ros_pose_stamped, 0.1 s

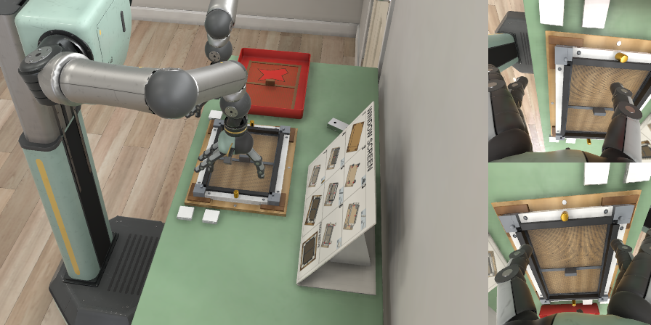R 470 -117 932, 0 0 -100, -100 -1 0, 122, tips 0 -68 146, 23 103 129, 0 71 147, -23 102 129. L 383 112 931, 0 0 -100, 100 1 0, 126, tips 0 73 145, 23 -100 132, 0 -71 147, -23 -98 133. Base. Camera 670 -1199 2025, -12 71 -69, 99 16 0
right_pose: {position: {x: 0.4700, y: -0.1167, z: 0.9316}, orientation: {x: 0.709, y: -0.705, z: -0.001, w: 0.001}}
right_gripper: {position: 0.1217}
right_thumb: {thumb_x: 0.0000, thumb_y: -0.0683, thumb_z: 0.1455}
right_index: {index_x: 0.0230, index_y: 0.1031, index_z: 0.1287}
right_middle: {middle_x: 0.0000, middle_y: 0.0710, middle_z: 0.1467}
right_ring: {ring_x: -0.0230, ring_y: 0.1022, ring_z: 0.1295}
left_pose: {position: {x: 0.3832, y: 0.1123, z: 0.9308}, orientation: {x: -0.704, y: -0.710, z: 0.001, w: 0.001}}
left_gripper: {position: 0.1261}
left_thumb: {thumb_x: 0.0000, thumb_y: 0.0732, thumb_z: 0.1451}
left_index: {index_x: 0.0230, index_y: -0.1000, index_z: 0.1315}
left_middle: {middle_x: 0.0000, middle_y: -0.0715, middle_z: 0.1471}
left_ring: {ring_x: -0.0230, ring_y: -0.0977, ring_z: 0.1334}
base: {forward: 0.0000, left: 0.0000, turn_left: 0.000}

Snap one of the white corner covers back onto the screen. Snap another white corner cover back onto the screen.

right_pose: {position: {x: 0.4500, y: -0.1343, z: 0.9319}, orientation: {x: 0.709, y: -0.705, z: 0.000, w: 0.001}}
right_gripper: {position: 0.1047}
right_thumb: {thumb_x: 0.0000, thumb_y: -0.0583, thumb_z: 0.1445}
right_middle: {middle_x: 0.0000, middle_y: 0.0611, middle_z: 0.1467}
right_ring: {ring_x: -0.0230, ring_y: 0.1024, ring_z: 0.1291}
left_pose: {position: {x: 0.3754, y: 0.1308, z: 0.9311}, orientation: {x: -0.707, y: -0.707, z: 0.001, w: 0.001}}
left_gripper: {position: 0.1098}
left_thumb: {thumb_x: 0.0000, thumb_y: 0.0632, thumb_z: 0.1451}
left_index: {index_x: 0.0230, index_y: -0.1024, index_z: 0.1291}
left_middle: {middle_x: 0.0000, middle_y: -0.0615, middle_z: 0.1471}
left_ring: {ring_x: -0.0230, ring_y: -0.1018, ring_z: 0.1293}
base: {forward: -0.0001, left: 0.0000, turn_left: 0.000}
